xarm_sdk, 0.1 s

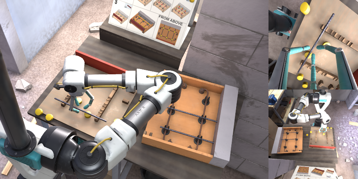R 377 32 46, 0 0 -100, 100 -6 0, 28, tips 0 -20 199, 18 10 199, -18 10 199. Base. Camera -236 -400 1243, 55 16 -82, 37 -93 6
arm.set_servo_cartesian([377.3, 31.7, 45.6, -179.9, 0.1, 86.3])
arm.set_gripper_position(137)
arm.move_thumb(0.0, -20.5, 199.5)
arm.move_index(17.9, 10.2, 199.3)
arm.move_middle(-17.7, 10.4, 199.3)
base.move(0.0, 0.0, 0.0)

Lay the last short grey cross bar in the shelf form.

arm.set_servo_cartesian([377.5, 32.0, 33.1, -180.0, 0.0, 86.3])
arm.set_gripper_position(138)
arm.move_thumb(0.0, -20.5, 199.3)
arm.move_index(17.9, 10.3, 199.2)
arm.move_middle(-17.8, 10.5, 199.2)
base.move(0.0, 0.1, 0.0)
